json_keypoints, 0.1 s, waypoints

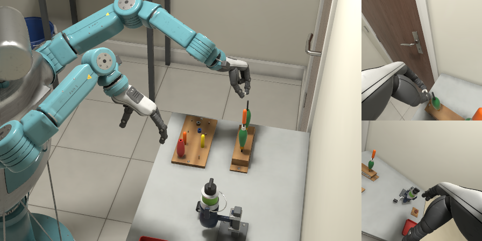R 567 3 325, 0 0 -100, 100 0 0, 96, tips 15 -12 123, 21 106 124, 4 106 125. L 708 420 194, 39 -15 -91, -34 -94 0, 1, tips 16 -35 124, 16 -58 126, 7 -44 67. Camera 1115 -1017 1374, -30 69 -66, 91 40 1
{"right": {"points": [567.4, 2.9, 445.3, 509.4, 2.9, 325.3, 625.4, 2.8, 325.3], "thumb": [15.0, -12.0, 123.1], "index": [21.2, 105.6, 124.3], "middle": [4.0, 106.3, 125.3]}, "left": {"points": [660.5, 438.1, 303.2, 704.1, 410.3, 194.4, 711.4, 430.2, 194.3], "thumb": [15.8, -34.8, 124.5], "index": [16.2, -57.6, 126.0], "middle": [6.5, -44.4, 67.0]}}

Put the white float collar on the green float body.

{"right": {"points": [567.2, 2.9, 445.4, 509.2, 2.9, 325.4, 625.2, 2.9, 325.4]}, "left": {"points": [662.9, 436.4, 302.9, 706.8, 410.6, 193.8, 713.5, 429.4, 193.9], "thumb": [16.7, -42.1, 122.6], "index": [17.2, -50.2, 123.9], "middle": [6.6, -43.8, 64.7]}}
